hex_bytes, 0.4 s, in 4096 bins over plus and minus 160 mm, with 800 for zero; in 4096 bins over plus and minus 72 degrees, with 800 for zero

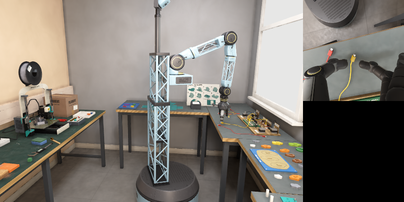R 672 594 1891, -1 100 2, 41 -2 91, 29, tips 0 -27 158, 30 125 157, 0 25 160, -30 125 157. Base. Camera 635, 0 21 98, 100 0 0

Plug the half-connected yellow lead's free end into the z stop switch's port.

7D17ED93F85C8109A3D9E8007EB7FB8008008008007FC7FB8007FF80E800800800
